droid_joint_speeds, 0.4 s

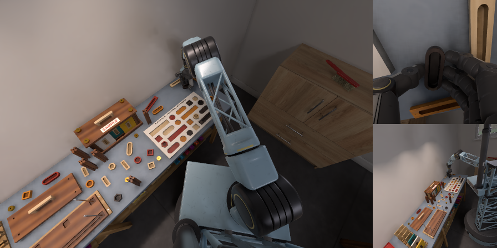R joints -29 72 -14 59 18 50 -22, 861 325 803, 0 0 -100, 82 57 0, 29, tips 0 -29 175, 30 25 178, 0 24 178, -30 23 178. Torso joints 590. Base. Camera 5 213 1723, 48 7 -87, 14 -99 0

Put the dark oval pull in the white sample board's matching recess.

[0.00, -0.26, 0.03, 0.38, -0.03, -0.12, -0.13, 0.91, 0.000, 0.000, 0.000, 0.000, -0.003, -0.001, 0.000, 0.000, 0.000, 0.000, 0.000, 0.000, 0.000, 0.000, 0.000, 0.000]
